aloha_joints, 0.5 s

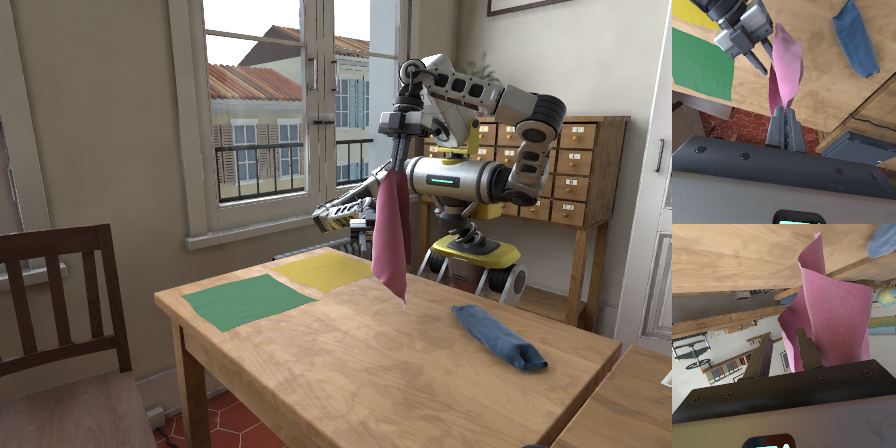R joints 55 29 -66 118 19 -47 45, 485 61 900, 67 69 -28, -72 70 0, 34. L joints 130 26 -93 84 111 -101 65, 453 102 1105, 27 2 -96, -9 100 0, 2. Torso joints 275. Base. Camera 1203 718 1210, -65 -72 -24, -74 67 -1
[2.276, 0.446, -1.615, 1.468, 1.939, -1.771, 1.136, 0.02, 0.956, 0.506, -1.155, 2.064, 0.333, -0.818, 0.787, 0.31, 0.275, 0.000, 0.000, 0.000]

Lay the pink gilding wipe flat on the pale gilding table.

[2.276, 0.446, -1.615, 1.468, 1.939, -1.771, 1.136, 0.05, 0.952, 0.506, -1.156, 2.065, 0.322, -0.815, 0.785, 0.03, 0.275, 0.000, 0.000, 0.000]
